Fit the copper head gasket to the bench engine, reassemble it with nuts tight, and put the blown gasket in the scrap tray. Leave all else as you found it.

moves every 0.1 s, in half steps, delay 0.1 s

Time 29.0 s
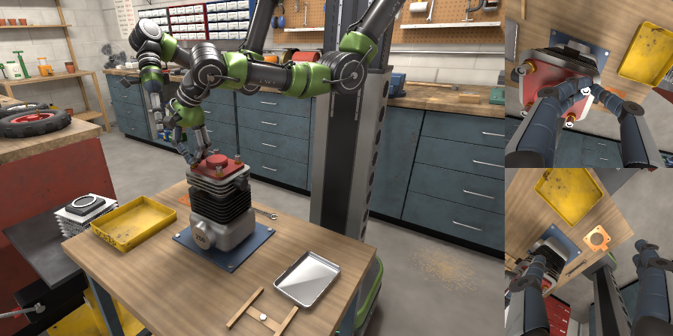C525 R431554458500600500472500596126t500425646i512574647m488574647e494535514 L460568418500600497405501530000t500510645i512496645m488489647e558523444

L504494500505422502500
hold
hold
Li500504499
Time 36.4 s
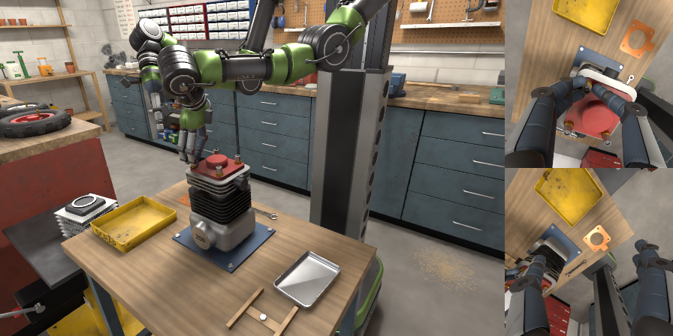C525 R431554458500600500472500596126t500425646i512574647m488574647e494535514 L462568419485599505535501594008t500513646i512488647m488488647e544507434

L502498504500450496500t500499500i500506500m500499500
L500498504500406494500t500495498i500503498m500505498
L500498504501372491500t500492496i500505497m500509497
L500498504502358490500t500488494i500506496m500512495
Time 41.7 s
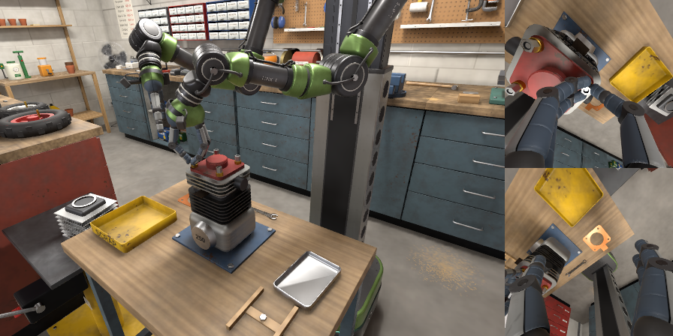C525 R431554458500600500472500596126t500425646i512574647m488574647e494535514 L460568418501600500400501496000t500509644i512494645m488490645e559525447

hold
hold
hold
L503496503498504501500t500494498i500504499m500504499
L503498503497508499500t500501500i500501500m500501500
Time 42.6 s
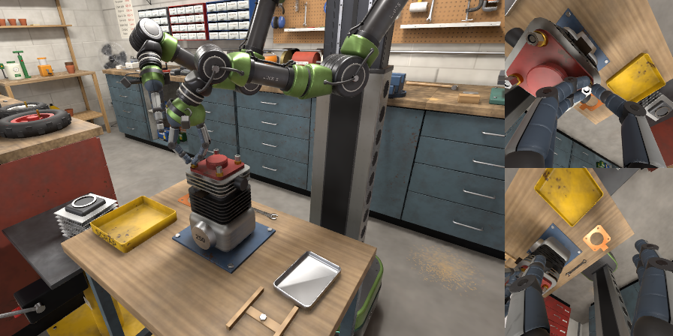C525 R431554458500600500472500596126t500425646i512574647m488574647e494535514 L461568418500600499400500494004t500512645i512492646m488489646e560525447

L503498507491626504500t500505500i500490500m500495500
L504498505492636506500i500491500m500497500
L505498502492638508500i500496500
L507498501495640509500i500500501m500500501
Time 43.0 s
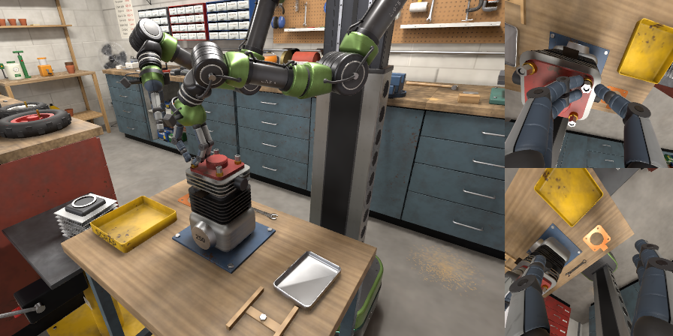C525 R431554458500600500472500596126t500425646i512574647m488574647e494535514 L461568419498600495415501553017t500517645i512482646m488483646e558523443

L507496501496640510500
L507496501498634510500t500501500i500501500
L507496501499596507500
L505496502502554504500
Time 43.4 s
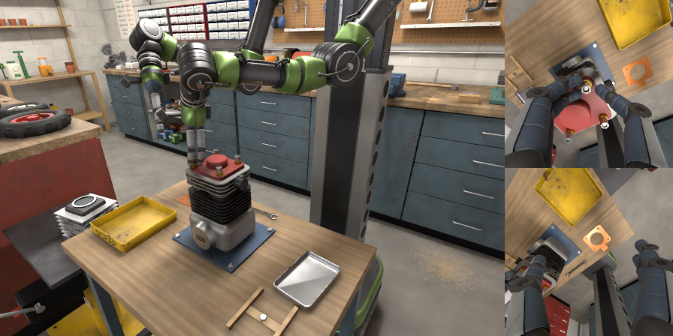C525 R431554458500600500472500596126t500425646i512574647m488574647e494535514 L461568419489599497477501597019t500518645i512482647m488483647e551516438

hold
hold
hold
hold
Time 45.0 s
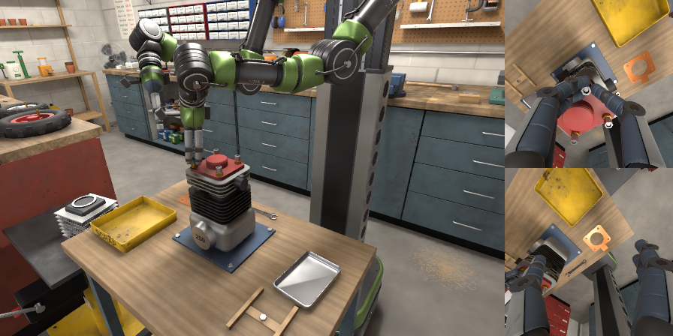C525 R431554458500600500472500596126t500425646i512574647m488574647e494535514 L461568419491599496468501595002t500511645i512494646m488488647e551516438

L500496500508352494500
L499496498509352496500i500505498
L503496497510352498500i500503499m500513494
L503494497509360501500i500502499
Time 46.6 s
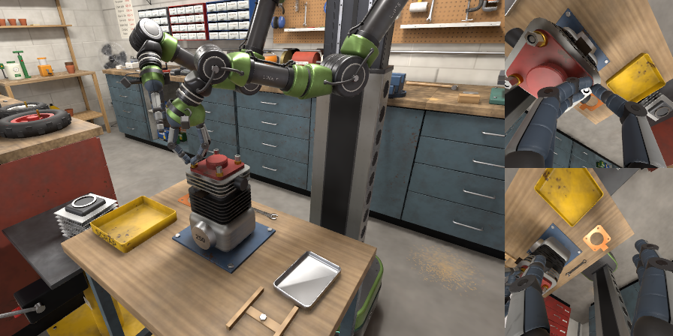C525 R431554458500600500472500596126t500425646i512574647m488574647e494535514 L460568418500600499400500494004t500513645i512496644m488487647e560525447

L504498509492616501500i500486501
L506498508491634504500t500503500i500486502m500498500
L506498504492638506500i500489502
L505498502492640508500i500496501
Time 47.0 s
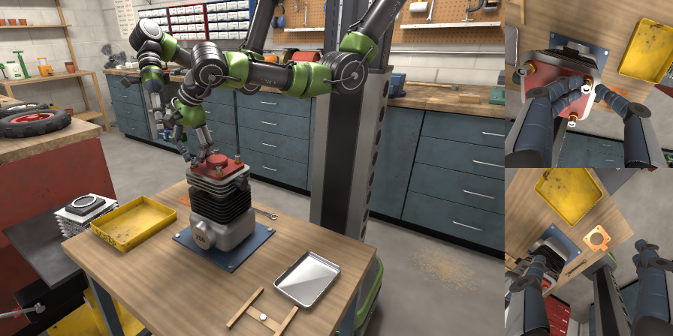C525 R431554458500600500472500596126t500425646i512574647m488574647e494535514 L461568419498600495415501553018t500518645i512482646m488482647e558523444

L507498501495640509500i500501501
L507498501498640510500t500501500i500503500
L507496501499616509500i500503500
L505496502500574506500
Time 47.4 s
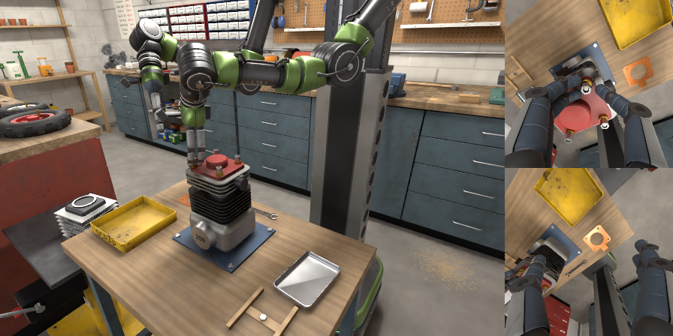C525 R431554458500600500472500596126t500425646i512574647m488574647e494535514 L461568419489599496478501597019t500518645i512481647m488482647e552517439

hold
L504496500
L504498500500502500500
hold
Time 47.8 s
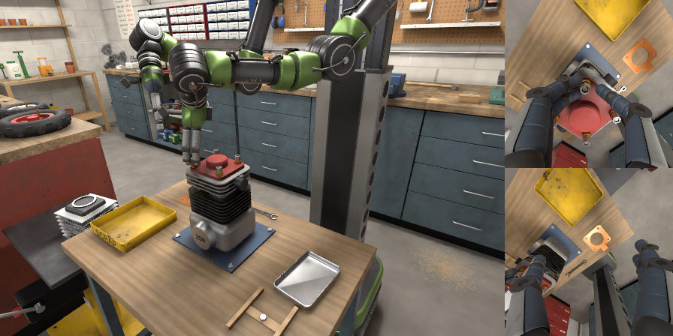C525 R431554458500600500472500596126t500425646i512574647m488574647e494535514 L462568420487599499500501600019t500519645i512482647m488482647e549513437

hold
L503498497501542502500t500497501i500504500m500505500
L505498496502578506500t500496501i500505500
L507496495502578506500t500495500i500505500m500506500
Lt500494500i500505500m500506500
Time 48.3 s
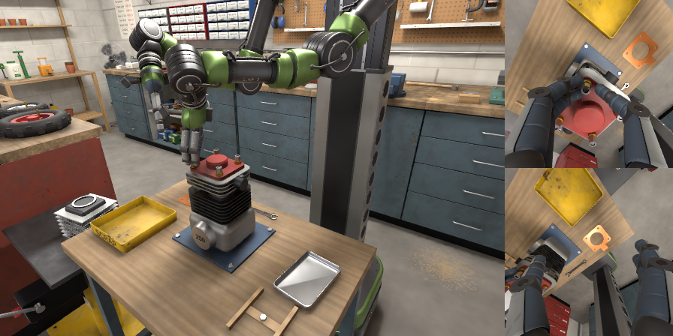C525 R431554458500600500472500596126t500425646i512574647m488574647e494535514 L462568419486599502518501598014t500517646i512485647m488485647e546510436

L504498500501516502500t500494500i500505500m500501500
L503498503500492500500t500494500i500505500
L502498504498450496500t500497498i500502499m500504498
L500498504499406492500t500493496i500505497m500509497
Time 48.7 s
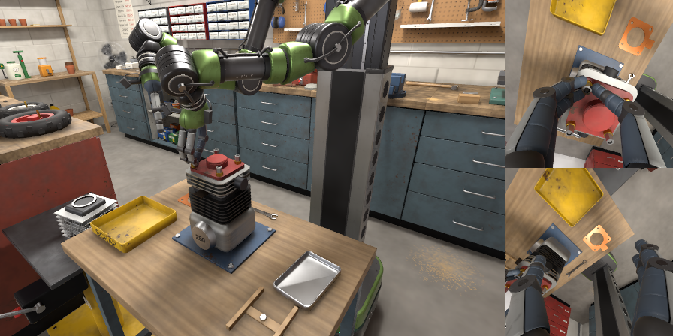C525 R431554458500600500472500596126t500425646i512574647m488574647e494535514 L462568419485599506536500593006t500512647i512489647m488487647e543506434

L500498504501372491500t500490495i500507496m500512496
L498496505502358490500m500510496
L497494503505354491500i500504498
L496494502508352492500t500491496i500504499m500511496
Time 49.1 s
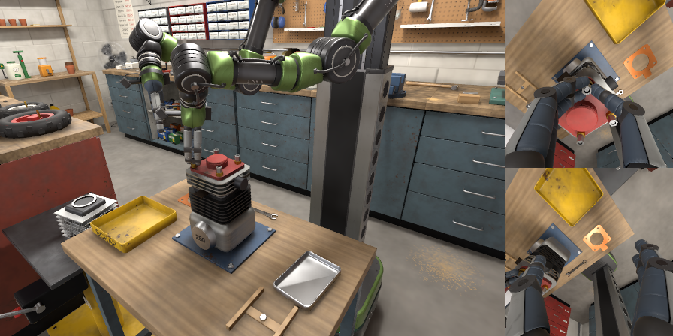C525 R431554458500600500472500596126t500425646i512574647m488574647e494535514 L461568419490599497478501597002t500510645i512492645m488489647e551516438

L497494499508352494500
L499496498509352496500t500492497m500510496
L500496496510352498500t500492496
L502496495509360501500m500509496
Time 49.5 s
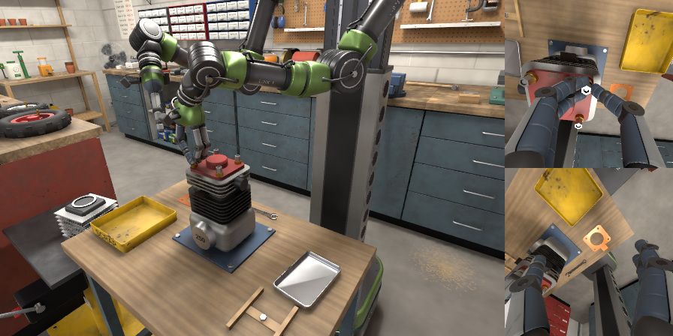C525 R431554458500600500472500596126t500425646i512574647m488574647e494535514 L461568419499600496413501549001t500510645i512492646m488490647e557522443

L503496497507400501500t500491496m500509496
L502494499503444503500t500489495i500505497m500510495
Lt500491496i500504498m500509496
Lt500492497i500503499m500508497
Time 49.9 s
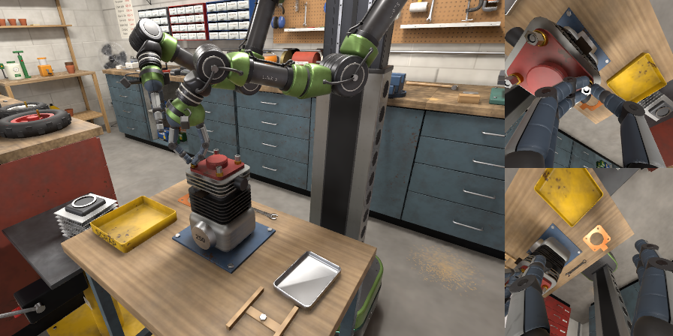C525 R431554458500600500472500596126t500425646i512574647m488574647e494535514 L460568418500600500401500489001t500510645i512492646m488491647e560525447

Lt500491496i500505498m500509496
Lt500490495m500511495
Lt500489495i500507497m500512495
L504496500t500494498i500504499m500506498
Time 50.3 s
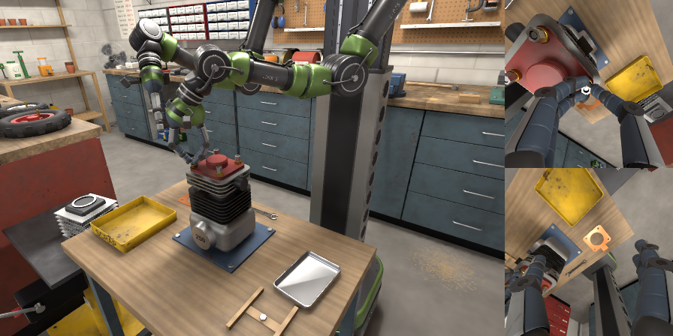C525 R431554458500600500472500596126t500425646i512574647m488574647e494535514 L460568418500600500401500486001t500509644i512492646m488490647e560525447

L504498500500504500500t500501500i500500501m500499500
L505498502498512501500t500502500i500498500m500498500
L503498503498524501500t500503500i500497500m500497500
L504500505496550500500t500503500i500496500m500496500
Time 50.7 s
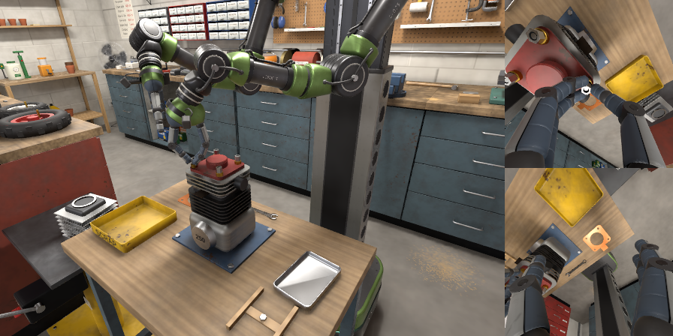C525 R431554458500600500472500596126t500425646i512574647m488574647e494535514 L460568418500600500401500488004t500511645i512491647m488489647e560525447

L504500505494586500500t500506500i500493500m500493500
L504500505492616501500i500493500m500495500
L504498505491632504500i500495500
L503498503492638508500t500502500i500498500
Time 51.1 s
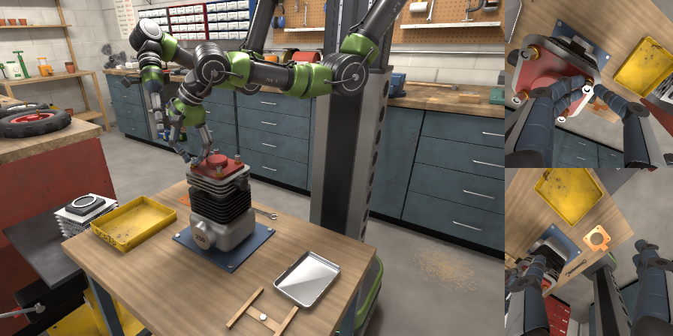C525 R431554458500600500472500596126t500425646i512574647m488574647e494535514 L461568419500600497404501527015t500516645i512484646m488483647e559524445

L506498504493640509500
L508496503496640510500
L507496501498640510500
L507496501499616509500
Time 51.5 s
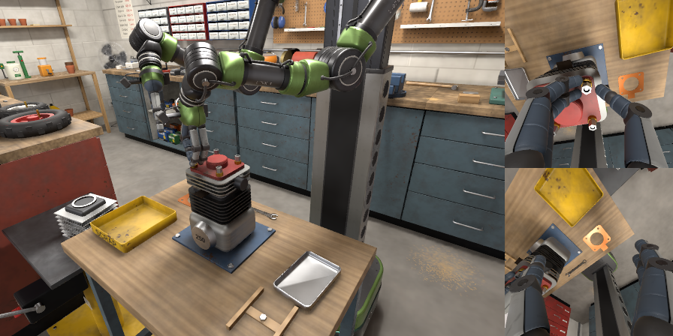C525 R431554458500600500472500596126t500425646i512574647m488574647e494535514 L461568419492600495451501587018t500518645i512482646m488482647e554519440

L505496502500574506500
L505498502501534502500
hold
hold
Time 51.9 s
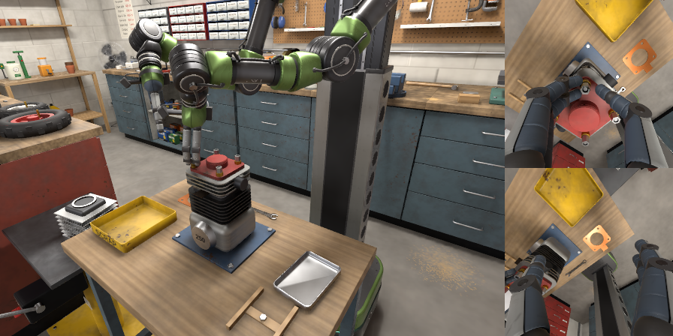C525 R431554458500600500472500596126t500425646i512574647m488574647e494535514 L462568420487599500500500600019t500518645i512482646m488482647e549513437

L504498500500500500500
L504498498500508500500t500497500i500504500m500505499
L505498496500542504500i500505500m500506499
L505498496500576506500t500496501m500506500
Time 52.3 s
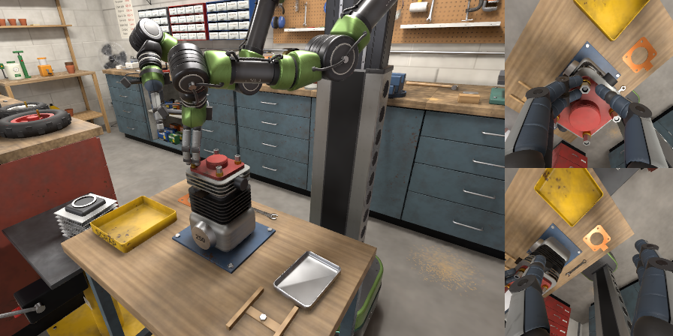C525 R431554458500600500472500596126t500425646i512574647m488574647e494535514 L462568420487599500501500600017t500518645i512483646m488483647e548513437

L506496498502572506500t500496501i500505500m500505500
Lt500496500i500505500m500505500
Lt500495500i500505500m500501500
L503498503500492500500t500495500i500505500
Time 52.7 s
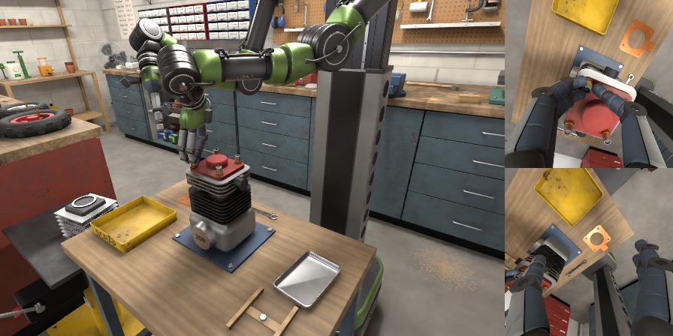C525 R431554458500600500472500596126t500425646i512574647m488574647e494535514 L462568419486599506536500593007t500513646i512489647m488489647e543506434

L502498504498450496500t500499500i500506500
L500498504498406494500t500497499i500503499m500504499
L500498504499372492500t500492496i500505497m500509497
L498498505502358490500t500486493i500507495m500512495
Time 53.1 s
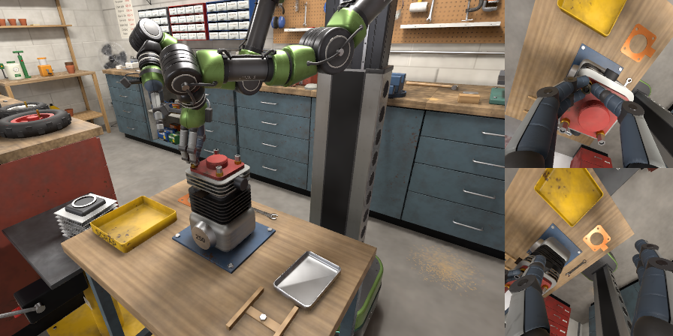C525 R431554458500600500472500596126t500425646i512574647m488574647e494535514 L462568419486599502517500599003t500511646i512492647m488489647e546510435

L497496503505354491500t500485493i500509496m500512495
L498496501508352492500
L497496499508352494500t500487494m500512495
L499496498509352496500
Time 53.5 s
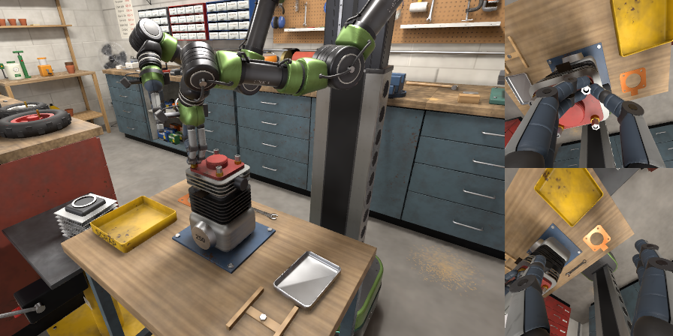C525 R431554458500600500472500596126t500425646i512574647m488574647e494535514 L461568419494600495440501580000t500509645i512493646m488490647e555520441

L501496497510354498500
L503496497509360501500
L503496497507398501500
hold
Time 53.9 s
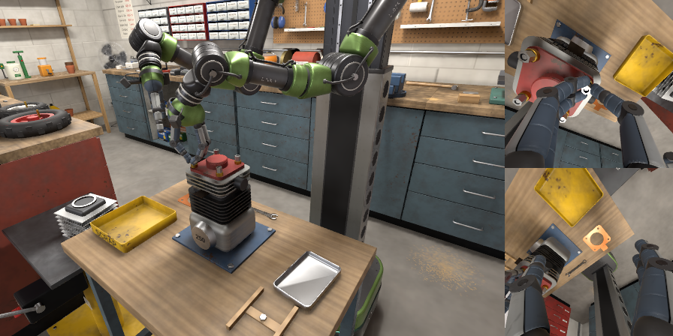C525 R431554458500600500472500596126t500425646i512574647m488574647e494535514 L460568418500600498401501511000t500509645i512493646m488491647e559524446

hold
hold
hold
hold
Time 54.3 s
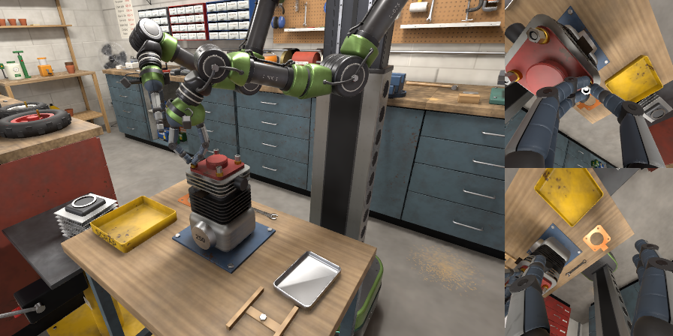C525 R431554458500600500472500596126t500425646i512574647m488574647e494535514 L460568418500600500401500486000t500509645i512493646m488491647e560525447

L505496502500502500500t500493497i500504498m500506498
L505498502498506501500t500501500i500501500m500501500
L503498503498518501500t500502500i500499500m500499500
L503498503498534501500t500502500i500497500m500497500
L504498505496568500500t500503500i500496500m500496500
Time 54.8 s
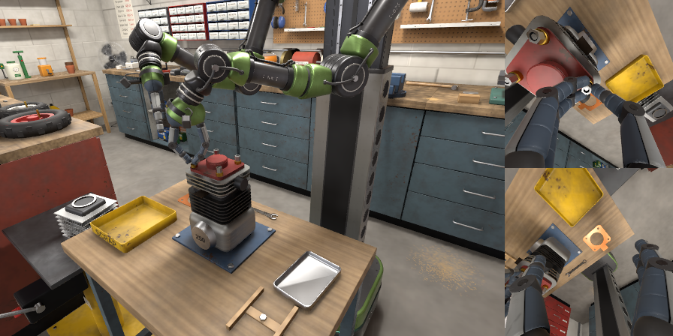C525 R431554458500600500472500596126t500425646i512574647m488574647e494535514 L461568418500600499401500490003t500511645i512492646m488490647e560525447

L502500506492602501500t500507500i500491500m500492500
L503500507491626504500i500491500m500494500
L504498505492636506500t500504500i500492500
L505496502492640508500i500497500
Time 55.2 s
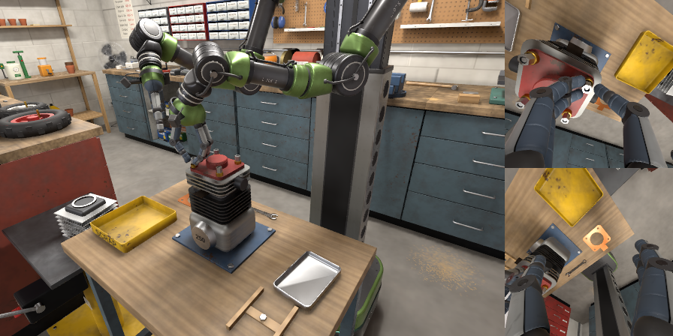C525 R431554458500600500472500596126t500425646i512574647m488574647e494535514 L461568419499600496407501536016t500517645i512485646m488484647e559524445

L507496501495640509500
L507496501496640510500i500501500
L507496501498632510500
L507498501500596506500
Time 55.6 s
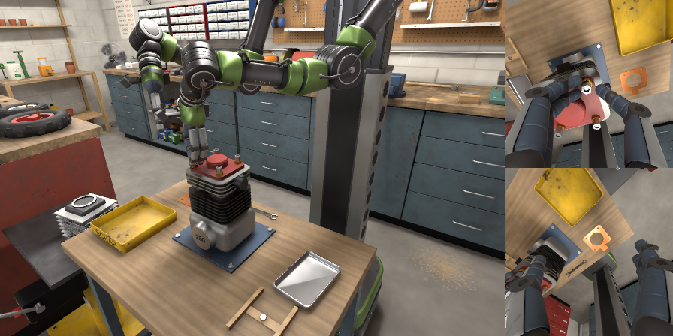C525 R431554458500600500472500596126t500425646i512574647m488574647e494535514 L461568419491600495459501591019t500518645i512482646m488482647e553518439

L505496502502554504500
L504498500
hold
hold
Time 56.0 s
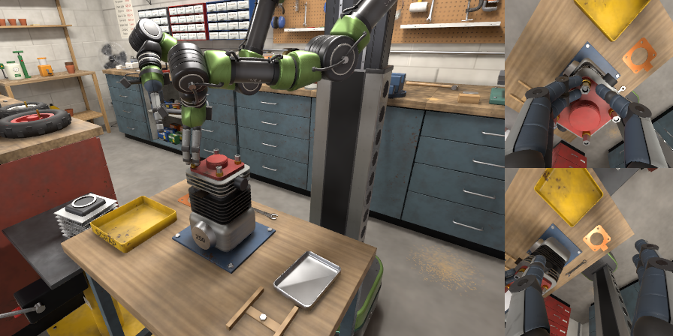C525 R431554458500600500472500596126t500425646i512574647m488574647e494535514 L462568420487599500501500600019t500518645i512482646m488482647e548513437

hold
L504498498500542504500t500495500i500504500m500506499
L505498496500576506500
L506496498500576506500t500495500i500504500m500506500
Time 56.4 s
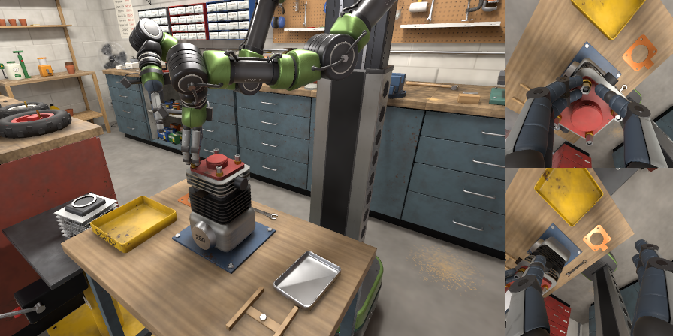C525 R431554458500600500472500596126t500425646i512574647m488574647e494535514 L462568419486599501511500599015t500516646i512484646m488485647e548512436

Lt500495500i500505500m500505500
L505498502500516500500t500495500m500505500
L505498502500492500500t500495500i500505500m500501500
L503498503498450496500t500500499i500505500
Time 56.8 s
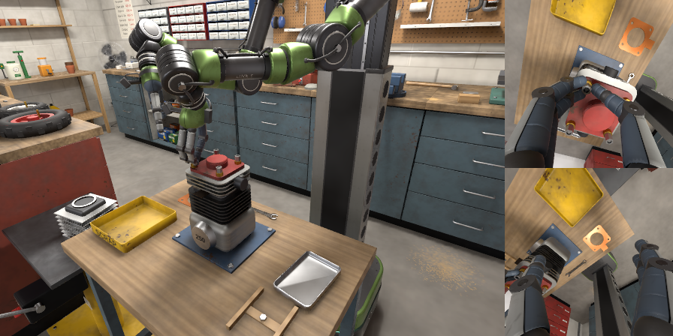C525 R431554458500600500472500596126t500425646i512574647m488574647e494535514 L462568419485599505537500593005t500511646i512489647m488489647e543507434

L500498504500406494500t500501499i500505500m500500499
L498498505501372491500i500506499
L498498505502358490500t500495499i500502499m500504499
L499496503505354491500t500489496i500503498m500509497
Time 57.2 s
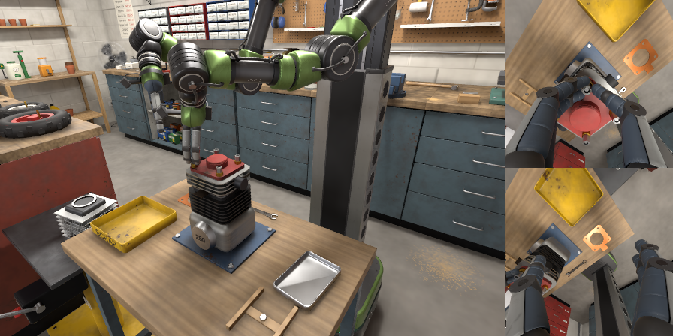C525 R431554458500600500472500596126t500425646i512574647m488574647e494535514 L461568419488599498488501599005t500512645i512493647m488487647e548513437

L498496501508352492500t500485494i500506497m500514495
L499496498508352494500t500485493i500507496
L499496498509352496500
L503496497510352498500i500505498
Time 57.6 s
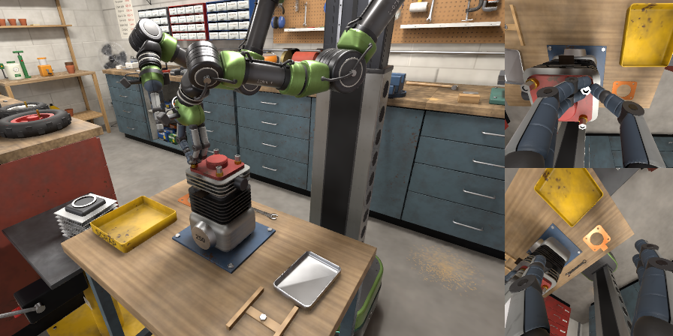C525 R431554458500600500472500596126t500425646i512574647m488574647e494535514 L460568419498600495419501558001t500510645i512495645m488489647e556521442

L503496497509360501500t500487494i500504499
L504494498505398502500m500513494
L504494500503442503500
hold
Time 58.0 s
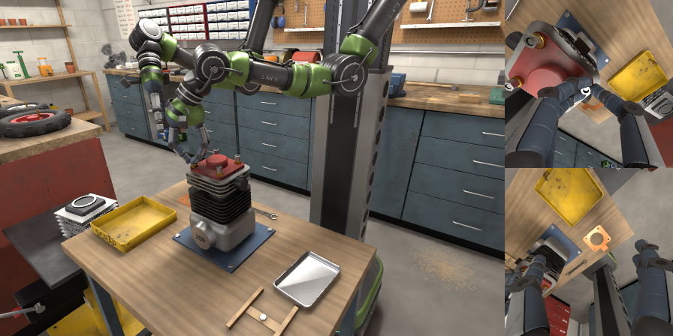C525 R431554458500600500472500596126t500425646i512574647m488574647e494535514 L460568418500600500400500492000t500510645i512496645m488489647e559525447

hold
hold
hold
L505496502497504499500t500493497i500501499m500507497
L505498502497508499500t500501500i500501500m500501500
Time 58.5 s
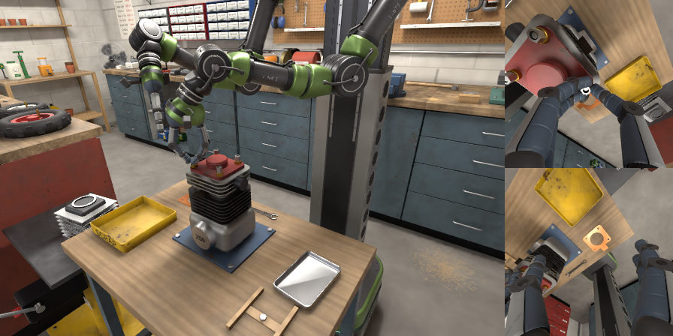C525 R431554458500600500472500596126t500425646i512574647m488574647e494535514 L460568418499600500401500486000t500510645i512496645m488489647e560525447

L503498503497520499500t500502500i500498500m500499500
L504498505497536499500t500502500i500497500m500497500
L504498505496570500500t500503500i500495500m500496500
L503498507492602501500t500506500i500489501m500493500
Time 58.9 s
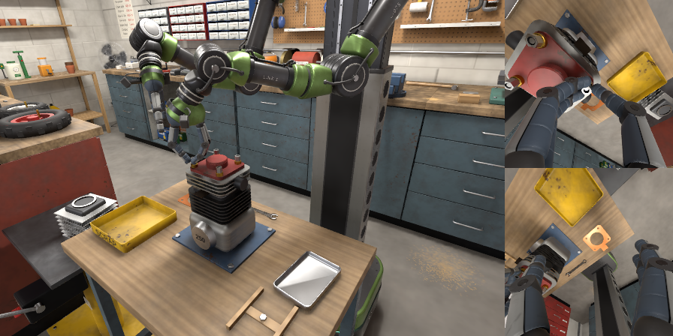C525 R431554458500600500472500596126t500425646i512574647m488574647e494535514 L461568418500600499400500498005t500513645i512494645m488487647e560525447

L503498507491626504500t500506500i500487502m500496500
L505498507492636506500t500504500i500488501m500498499
L506498504492640508500
L508498503495640509500i500499500
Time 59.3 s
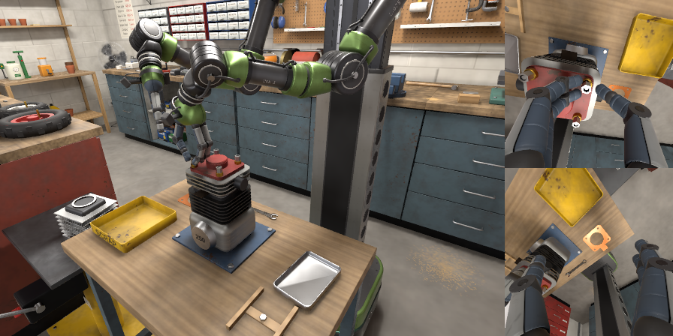C525 R431554458500600500472500596126t500425646i512574647m488574647e494535514 L461568419497600495421501561020t500519646i512481646m488482647e558523443

L506496500496640510500i500502500
L506496500498632510500
L507496501500596506500
L505496502502554504500
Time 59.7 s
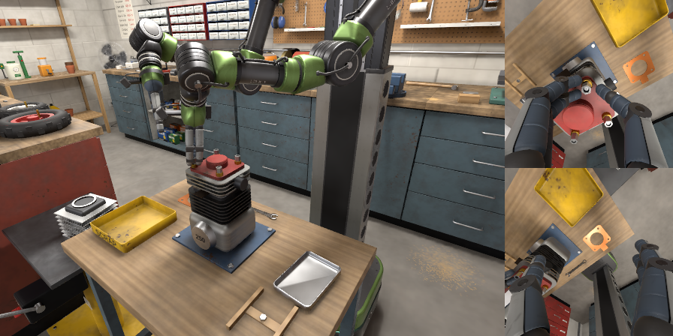C525 R431554458500600500472500596126t500425646i512574647m488574647e494535514 L461568419488599497486501599020t500519646i512482646m488482646e551516438

hold
hold
hold
hold
